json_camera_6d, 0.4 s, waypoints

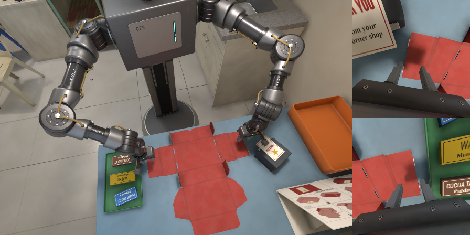R -147 221 930, 14 47 87, -97 24 2, 45. L 361 113 956, -3 50 86, -98 16 -13, 45. Base. Camera 1717, -6 -49 -87
{"right": {"position": [-0.147, 0.221, 0.930], "rotation": [0.200, 0.848, -0.492, -0.970, 0.242, 0.024], "gripper": 0.045}, "left": {"position": [0.361, 0.113, 0.956], "rotation": [0.207, 0.847, -0.489, -0.978, 0.164, -0.130], "gripper": 0.045}, "base": [0.000, 0.000, 0.000]}

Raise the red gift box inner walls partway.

{"right": {"position": [-0.142, 0.236, 0.962], "rotation": [0.200, 0.848, -0.491, -0.970, 0.242, 0.024], "gripper": 0.045}, "left": {"position": [0.359, 0.130, 0.987], "rotation": [0.202, 0.848, -0.490, -0.979, 0.163, -0.122], "gripper": 0.045}, "base": [0.000, 0.000, 0.000]}
